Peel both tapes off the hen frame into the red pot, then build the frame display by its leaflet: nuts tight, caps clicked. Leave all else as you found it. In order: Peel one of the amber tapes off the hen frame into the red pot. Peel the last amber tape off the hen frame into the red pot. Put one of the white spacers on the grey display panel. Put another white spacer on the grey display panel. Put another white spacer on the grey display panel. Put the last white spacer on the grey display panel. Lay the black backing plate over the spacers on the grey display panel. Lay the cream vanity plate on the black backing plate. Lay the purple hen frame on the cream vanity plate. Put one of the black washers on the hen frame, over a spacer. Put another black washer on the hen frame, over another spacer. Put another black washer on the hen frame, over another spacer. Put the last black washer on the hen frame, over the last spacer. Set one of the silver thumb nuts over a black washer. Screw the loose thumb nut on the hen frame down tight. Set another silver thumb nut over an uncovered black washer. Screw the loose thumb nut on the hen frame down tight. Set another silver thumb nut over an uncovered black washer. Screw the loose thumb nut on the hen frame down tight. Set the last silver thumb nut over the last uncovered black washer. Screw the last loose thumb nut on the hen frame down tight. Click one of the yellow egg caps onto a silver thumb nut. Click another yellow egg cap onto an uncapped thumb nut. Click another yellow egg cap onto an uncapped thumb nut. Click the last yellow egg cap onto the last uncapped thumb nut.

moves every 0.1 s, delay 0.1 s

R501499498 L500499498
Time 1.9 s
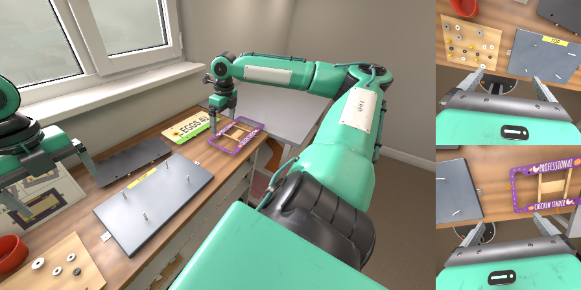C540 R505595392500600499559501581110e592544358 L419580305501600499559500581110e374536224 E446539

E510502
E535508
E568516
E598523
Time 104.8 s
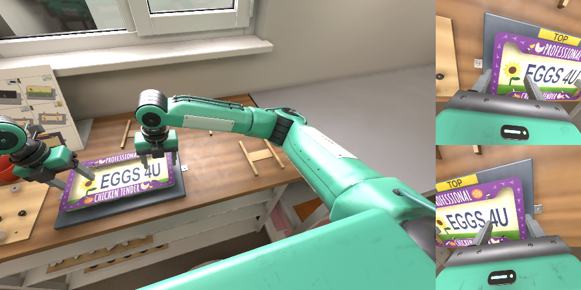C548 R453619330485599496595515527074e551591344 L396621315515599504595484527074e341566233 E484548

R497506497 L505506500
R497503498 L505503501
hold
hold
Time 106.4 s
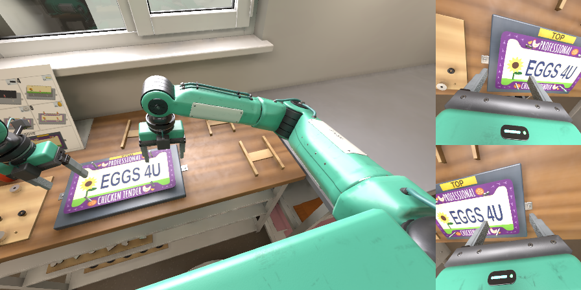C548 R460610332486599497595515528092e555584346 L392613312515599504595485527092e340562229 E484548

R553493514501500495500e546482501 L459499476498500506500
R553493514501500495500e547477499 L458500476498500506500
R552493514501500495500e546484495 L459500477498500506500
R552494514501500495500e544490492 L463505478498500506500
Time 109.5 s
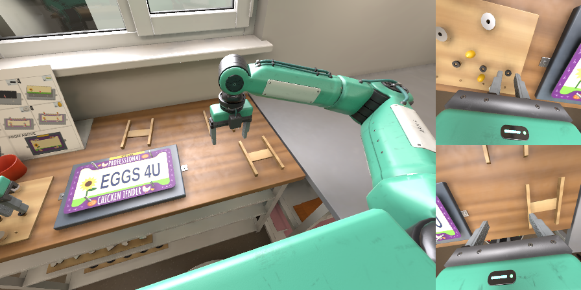C548 R509605346500600501596499528092e601566340 L361626295500600500596500527027e339561205 E484548

L501505499
hold
hold
hold
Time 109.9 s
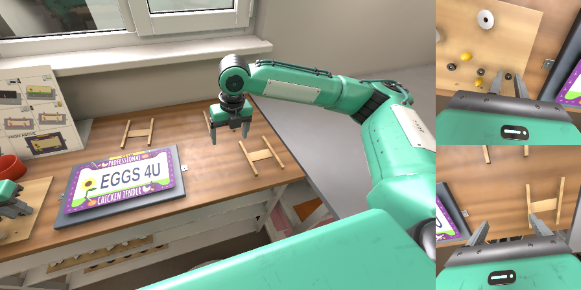C548 R509605346500600501596499528092e601566340 L361629295500600500596500527027e339562205 E484548

L501499500500500500482
hold
hold
hold
L501491499
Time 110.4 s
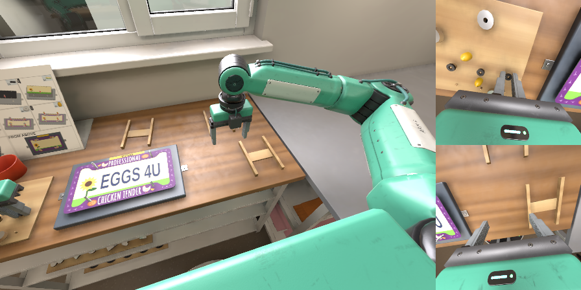C548 R509605346500600501596499528092e601566340 L361629295500600500596500527015e339562206 E484548

L501478499
L508468500500500500504
L521464502
L535470505
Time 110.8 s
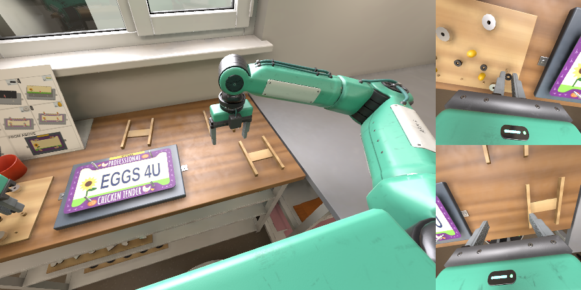C548 R509605346500600501596499528092e601566340 L362621295500600500596500527015e339561205 E484548

L545483507
L551493508e498499532
L553498508
L552499508
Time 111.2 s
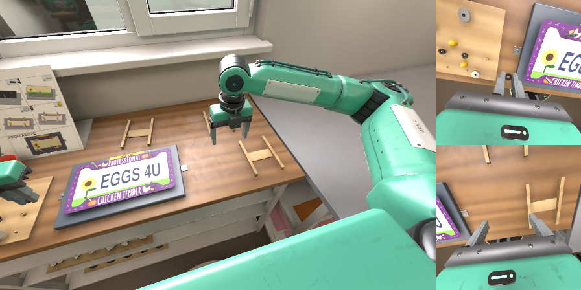C548 R509605346501600501596499528092e601566340 L383612299500600500596500527015e339560220 E484548

L552500508
L544501506
L532504504
L520505502
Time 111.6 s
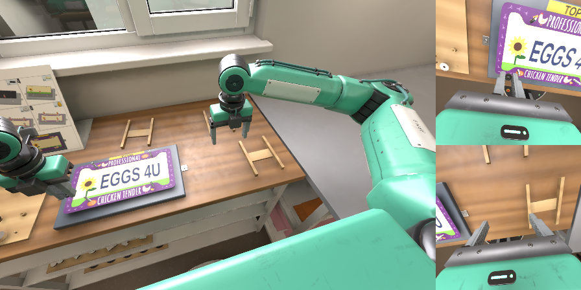C548 R509605346500600501596499528092e600566340 L403613302500600500596500527015e340563235 E484548

L509505501
L503504500
hold
hold
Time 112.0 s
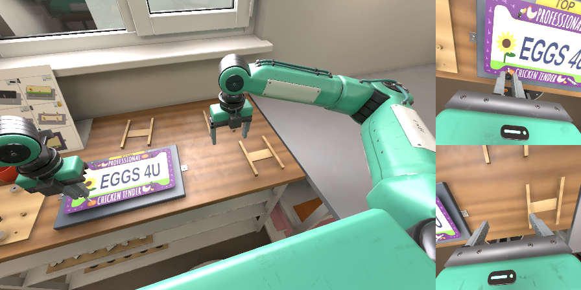C548 R509605346500600501596499528092e601566340 L407615303500600500596500527015e341564238 E484548

hold
L500504499
L500508499
L500508499
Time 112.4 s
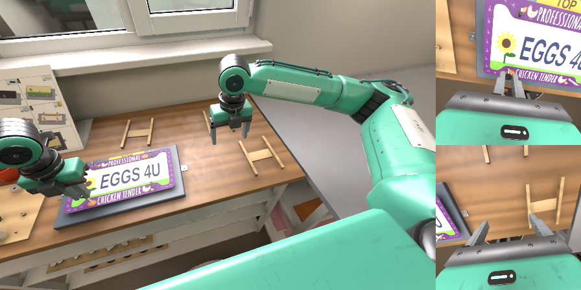C548 R509605346500600501596499528092e600566340 L407617303500600500596500527015e341564237 E484548

L501506499
hold
hold
hold
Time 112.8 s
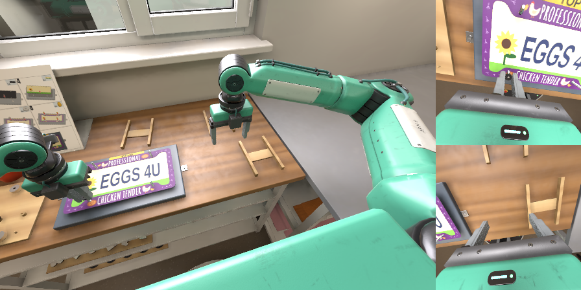C548 R509605346500600501596499528092e601566340 L407619302500600500596500527015e341565237 E484548

L500507499
L500514500
L500512500
L501507499e500500501
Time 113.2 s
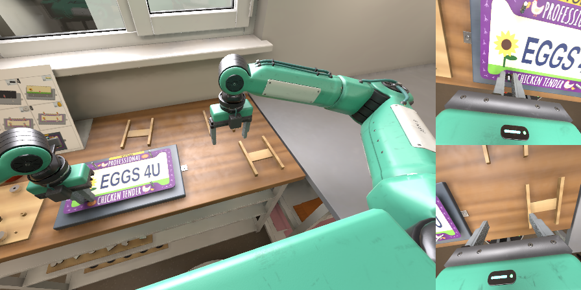C548 R509605346500600501596499528092e601566340 L407623303500600500596500527015e341567237 E484548

hold
L501500499
hold
hold
L500500499500500500512
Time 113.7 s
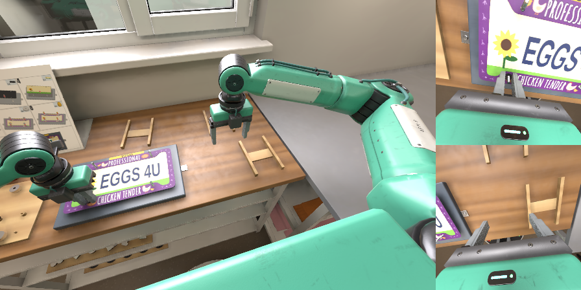C548 R509604346500600501596499528092e600566340 L407624302500600500596500527015e341566237 E484548

hold
hold
hold
L501492500
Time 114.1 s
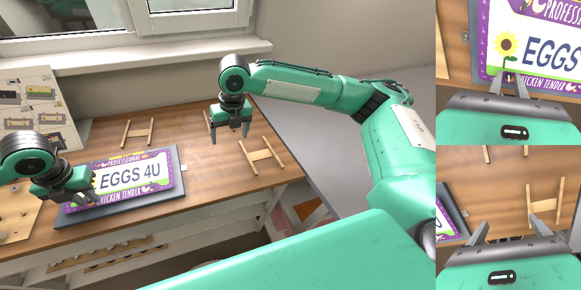C548 R509604346500600501596499528092e600566340 L407624302500600500596500527027e341566237 E484548

L501479499
L496472498
L488474497
L475482494
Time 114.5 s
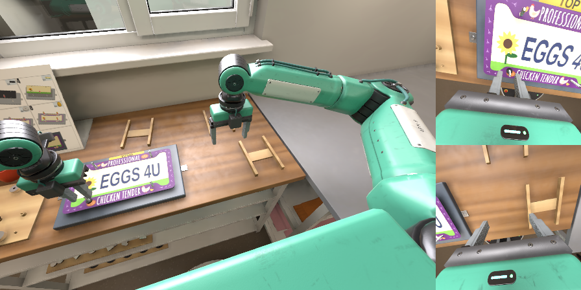C548 R509604346500600501596499528092e600566340 L404614302500600500596500527027e340563235 E484548

L460492491
L451497490
L450499489
L450500489
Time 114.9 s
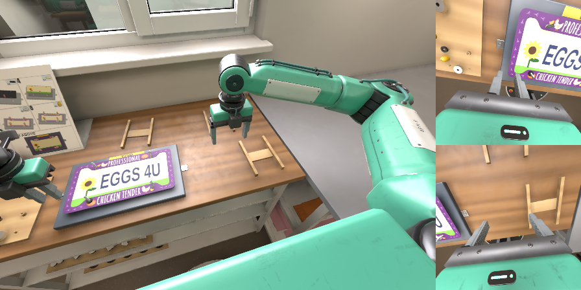C548 R509604346500600501596499528092e601566340 L385612298501600500596499527027e339561218 E484548

L449499489
L450499490
L450499490501499501500
L451503490
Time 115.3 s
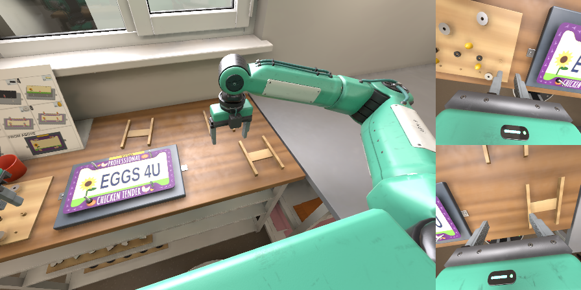C548 R509604346500600501596499528092e601566340 L362613294501600500596499528027e339560204 E484548

L455509490
L466515492
L482519496
L495517499
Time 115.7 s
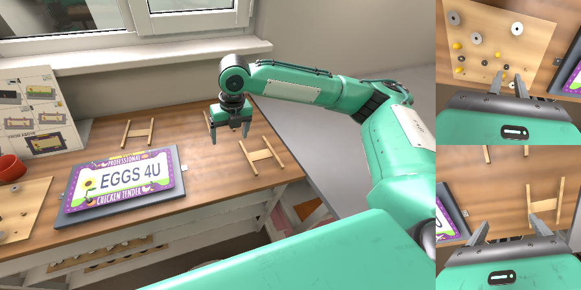C548 R509604346500600501596499528092e601566341 L347619291501600500596499528027e340559198 E484548

L500511499
L501505500
hold
hold
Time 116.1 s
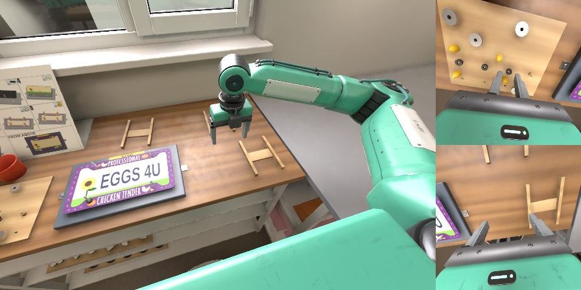C548 R509604346500600501596499528092e601566340 L346623291500600500596500528027e340560198 E484548

hold
L501507500
L502514500500501500500
L502513500
L501507500
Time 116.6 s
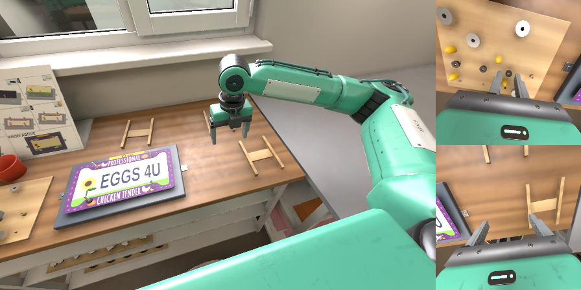C548 R509604346500600501596499528092e601566340 L346627291500600500596500527027e340560199 E484548

L501503500
hold
L501499499
hold
L501499499500500500482
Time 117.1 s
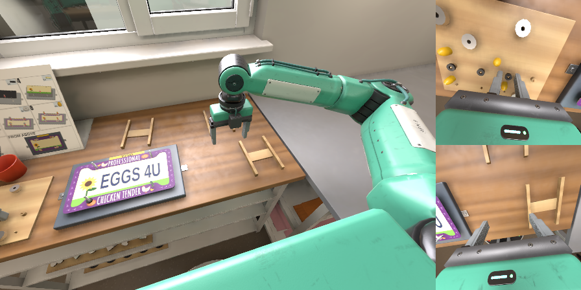C548 R509604346500600501596499528092e601566340 L346629291500600500596500527027e340561199 E484548

hold
hold
hold
L501496500
L501486500
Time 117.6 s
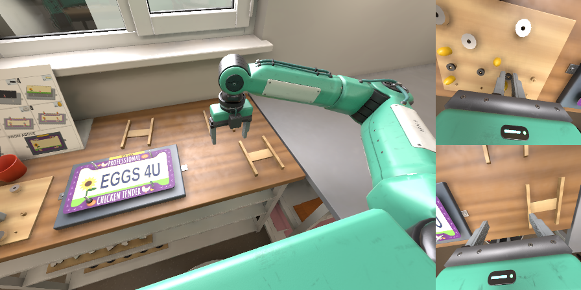C548 R509604346500600501596499528092e601566340 L346628291500600500596500527015e340561199 E484548

L503474501500500500504
L511466506
L520464513e497497519
L530475522e496498530
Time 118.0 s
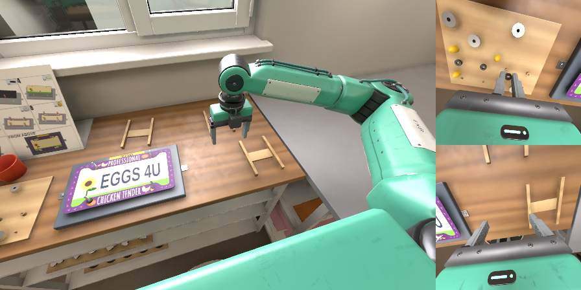C548 R509604346500600501596499528092e601566341 L349617294500600500596500527015e340560202 E484548

L538489528e496502539
L541496530e498504543
L541498530e500503544
L541499529500500500500
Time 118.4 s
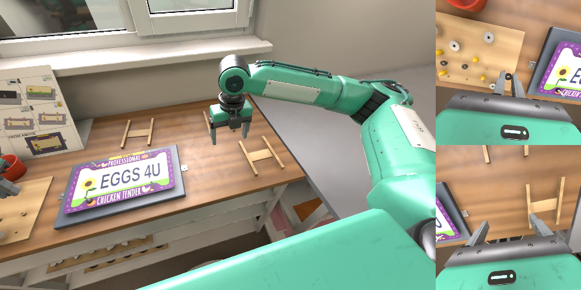C548 R509605346500600501596499528092e601566340 L365612306500600500596500527015e339560219 E484548

L541498529
L540498529
L541499530
L540500530e512502547
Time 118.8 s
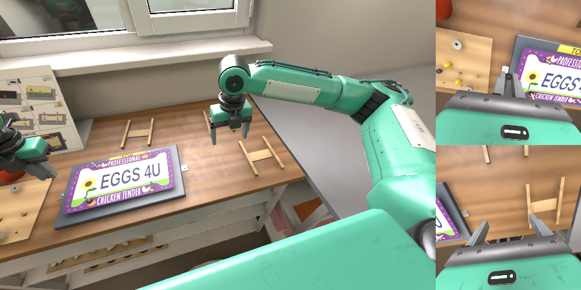C548 R509605346500600501596499528092e601566340 L383612319500600499596500527015e342563239 E484548

L538500528e513501543
L530501521e512502534
L519504513e509504522
L510505506e504503510
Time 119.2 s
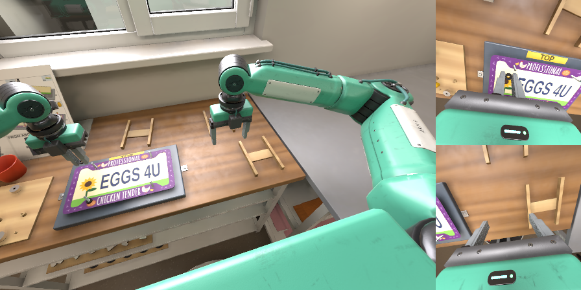C548 R509605346500600501596499528092e600566340 L397613330500600499596500527015e346563254 E484548

L504505502
hold
L500500499
hold
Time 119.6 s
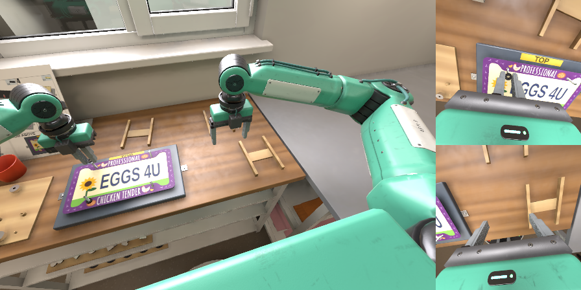C548 R509604346500600501596499528092e601566340 L399615331500600500596500527015e347563255 E484548

hold
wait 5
L500505499
L500509498
L500508498
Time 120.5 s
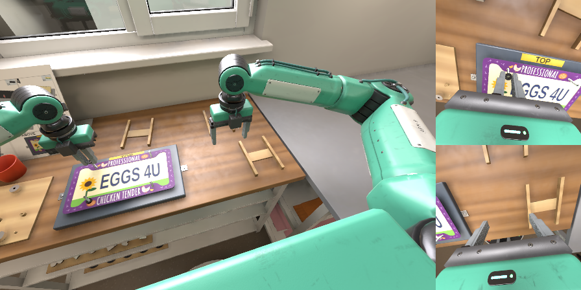C548 R509605346500600501596499528092e601566340 L399617331500600500596500527015e347564254 E484548

L501506499
L501504499
hold
hold
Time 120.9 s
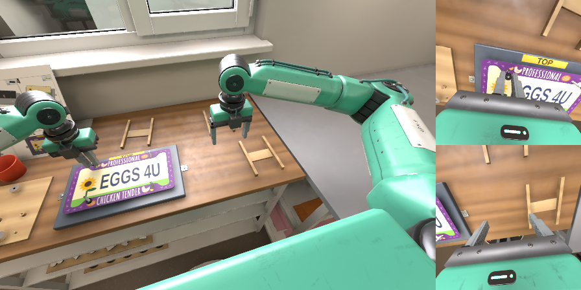C548 R509605346500600501596499528092e601566340 L399619331500600500596500527015e347565254 E484548

L501506499
L501513499
L500512499
L500507499
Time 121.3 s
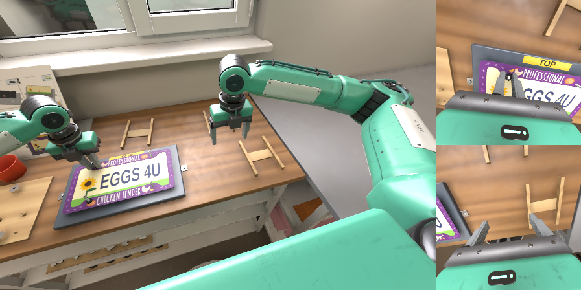C548 R509605346500600501596499528092e601566340 L399623331500600500596500527015e347566254 E484548

L501503499
hold
hold
L500499499500500500512
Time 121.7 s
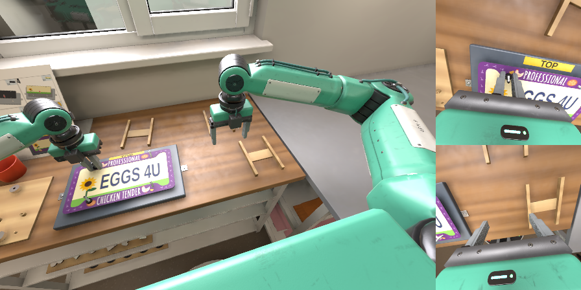C548 R509605346500600501596499528092e601566340 L399624331500600500596500527015e347567254 E484548

hold
hold
hold
L501497499
L501487499
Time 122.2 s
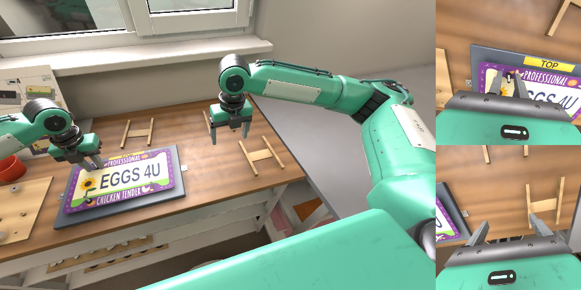C548 R509605346500600501596499528092e601566340 L399624331500600500596500527027e347567254 E484548

L500475498
L495472495
L487476490
L475486482
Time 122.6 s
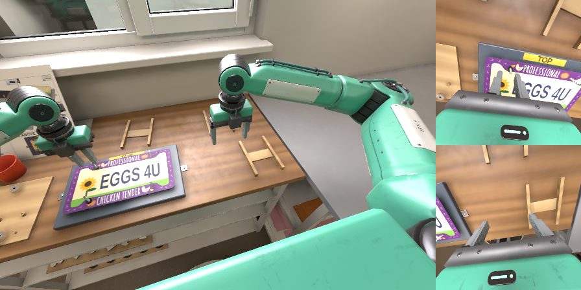C548 R509605346500600501596499528092e600566340 L397615330500600500596500527027e346564253 E484548

L464494476e488493465
L459499472
L459499472
L458500471
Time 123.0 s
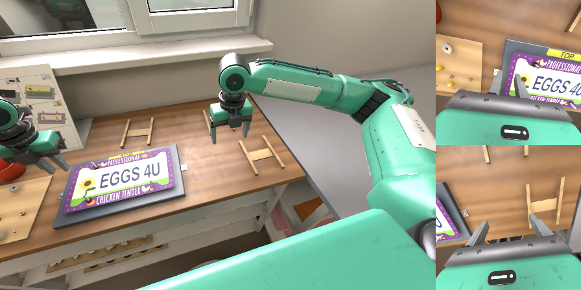C548 R509604346500600501596499528092e601566340 L379612318500600500596500527027e340561233 E484548

L458500471
L459499472
L459499472
L458499472500500501500
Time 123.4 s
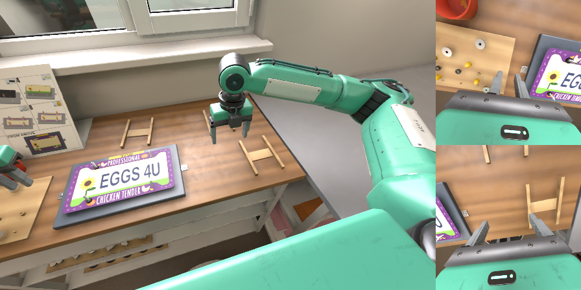C548 R509604346500600501596499528092e601566340 L360612305501600500596499527027e339560215 E484548

L459499472
L459499472
L459500472
L463507475
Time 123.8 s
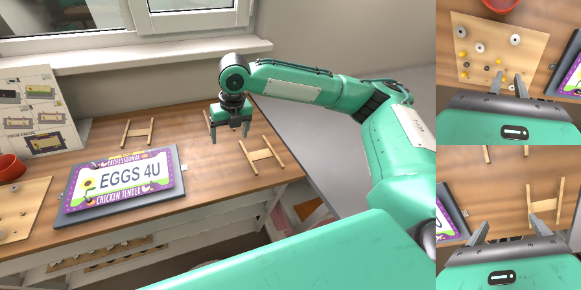C548 R509604346500600501596499528092e601566340 L341612293500600500596500527027e340559200 E484548

L469514478
L481518486
L493518494
L499513499
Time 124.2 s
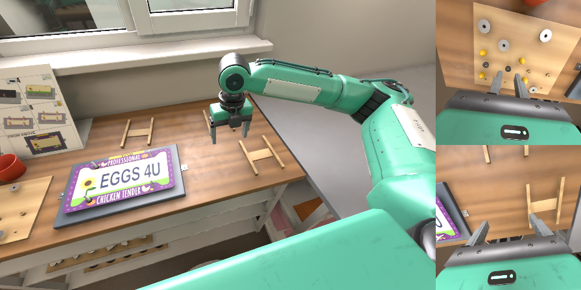C548 R509604346500600501596499528092e601566341 L332620287500600500596500527027e341559195 E484548

L500507499
L501502499
hold
hold
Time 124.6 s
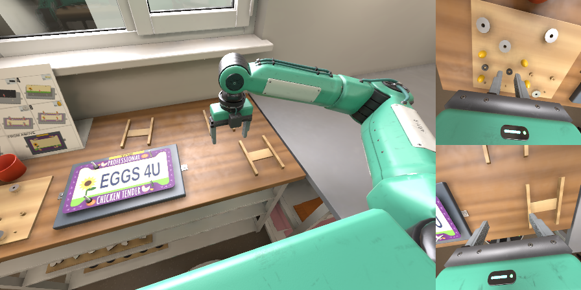C548 R509604346500600501596499528092e601566340 L332622287500600500596500527027e341559195 E484548

hold
hold
hold
L502498500
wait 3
L501508500
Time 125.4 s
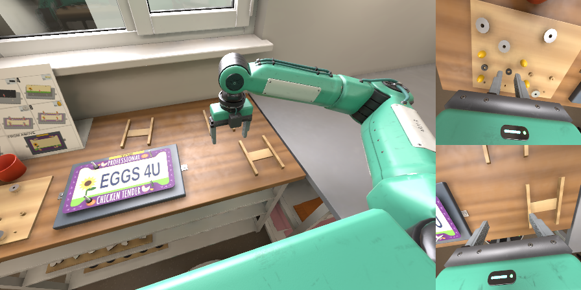C548 R509604346500600501596499528092e601566340 L332622287500600500596500527027e341559195 E484548

L501515500
L501514500
L501508500
hold
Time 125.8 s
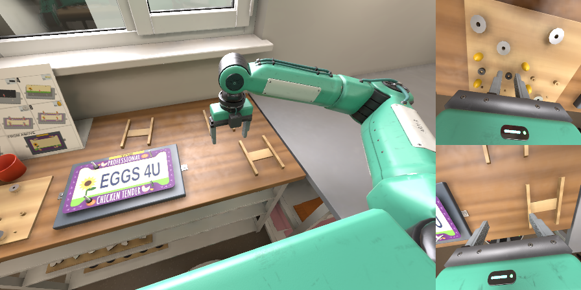C548 R509604346500600501596499528092e601566340 L332628287500600500596500527027e341559195 E484548

L501499499500499500500
hold
L501499499
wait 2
L501499500500500500482
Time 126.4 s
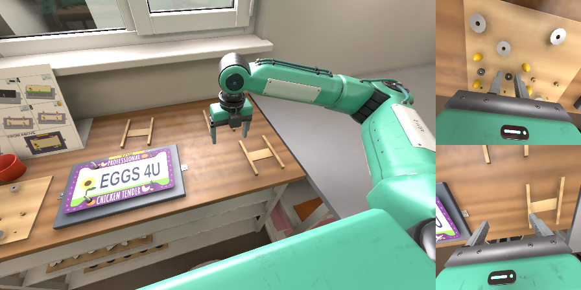C548 R509604346500600501596499528092e601566340 L332628287500600500596500528027e341559196 E484548

hold
hold
hold
L502491499
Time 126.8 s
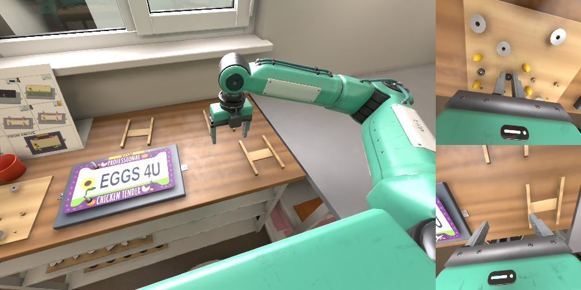C548 R509604346500600501596499528092e601566340 L332628287500600500596500528015e341560196 E484548

L502477499500500500504
L509466503
L522463510
L534470517e496498518
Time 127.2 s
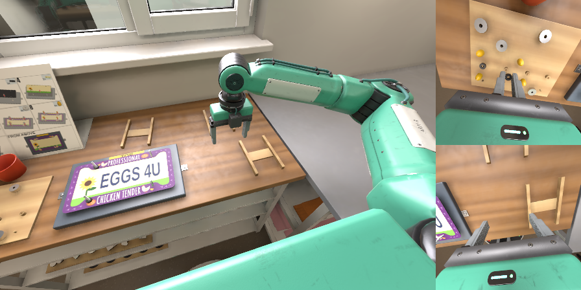C548 R509604346501600501596499528092e601566341 L335618289500600500596500528015e341559195 E484548

L543485521e495499525
L548495524e495502530
L549498524e496503533
L550498524e498504537
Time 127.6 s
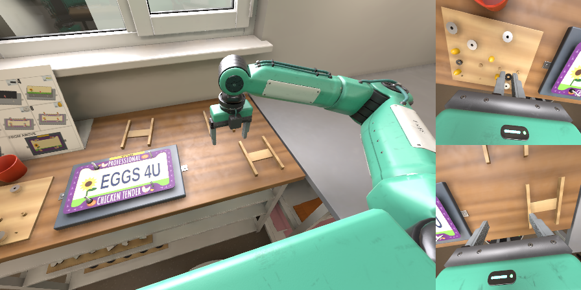C548 R509605346501600501596499528092e601566340 L354613298500600500596500528015e339559205 E484548

L549499524e499503539
L549499524
L549499525
L549499525
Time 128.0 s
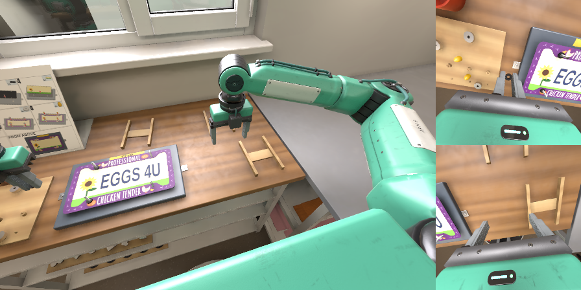C548 R509605346500600501596499528092e601566340 L378613311500600500596500528015e339561227 E484548

L549499524
L549499523e512501549
L549499524e514499549
L549498524
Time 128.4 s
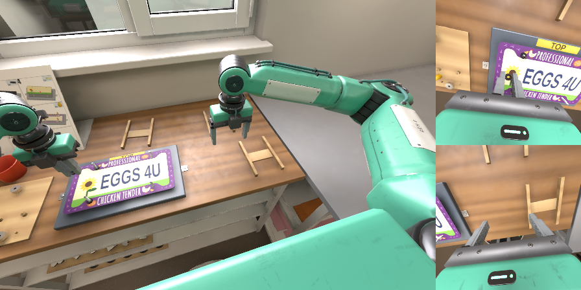C548 R509605346500600501596499528092e601566340 L400613322500600500596500528015e344562248 E484548

L549499524
L549498524
L548499524
L549499524
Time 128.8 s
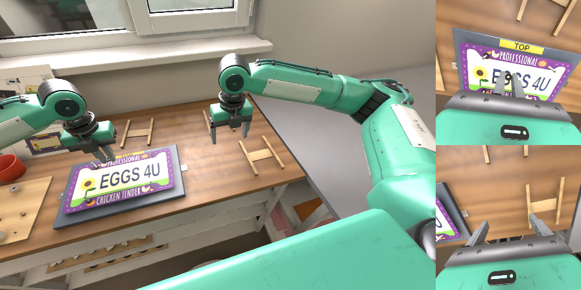C548 R509604346500600501596499528092e600566340 L421612333500600499596500528015e354563269 E484548

L549499524e533499544
L543501521
L532504515
L519506509
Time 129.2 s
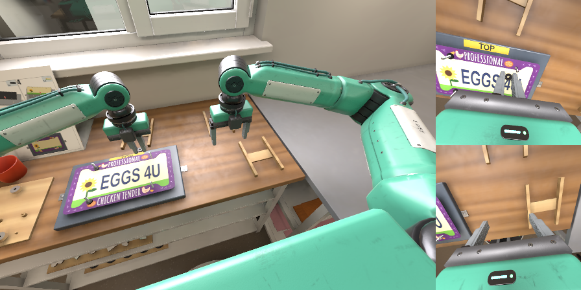C548 R509605346500600501596500528092e600566340 L438614342500600499596500528015e364564282 E484548

L508505504
L502504500
hold
hold
